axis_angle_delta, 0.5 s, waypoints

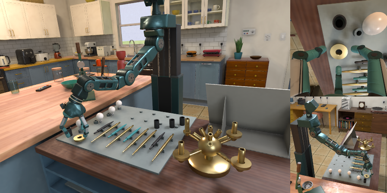R 699 -113 52, 0 0 -100, -83 56 0, 75, tips 0 -46 152, 40 23 152, -39 23 152. Base. Camera 1226 582 481, -82 -48 -31, -49 87 -6

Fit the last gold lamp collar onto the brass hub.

position: -0.1 0.0 -2.7; gripper: 7.6; thumb: 0.0 -0.1 0.0; index: 0.1 0.0 0.0; middle: 0.0 0.0 0.0
base: 0.0 0.0 0.0
